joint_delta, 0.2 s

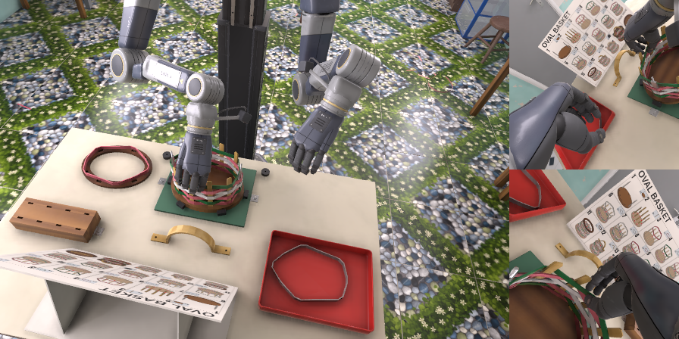R joints 14 28 -68 92 -9 -79 43, 484 -3 113, 11 -15 -98, 98 20 8, 5, tips 15 37 124, 21 56 126, 4 57 125, -12 51 122, -28 53 109. L joints 25 18 -6 115 31 -104 -35, 435 237 217, 0 0 -100, -86 51 0, 18, tips 15 -31 124, 21 -63 125, 4 -63 125, -13 -64 122, -28 -65 110. Torso joints 660. Base. Camera 977 170 813, -63 -5 -77, -16 98 7

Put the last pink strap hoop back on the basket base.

R500500500500500500500501t500499500i500503500m500501500r500508500l501506500 L500500500500500500500499t500500500r500500500l500500500 B500500500
